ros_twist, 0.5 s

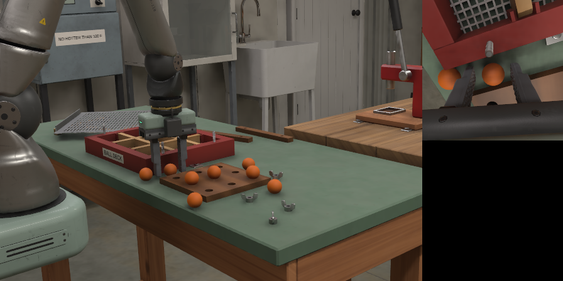R 372 22 18, 0 0 -100, 97 -25 0, 44. Base. Camera -275 -988 369, 58 78 -24, 79 -61 -5

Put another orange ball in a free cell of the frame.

twist: {linear: {x: 0.001, y: 0.001, z: -0.001}, angular: {x: 0.00, y: 0.00, z: 0.00}}
gripper: {position: 0.018}
cmd_vel: {linear: {x: 0.000, y: 0.000}, angular: {z: 0.000}}
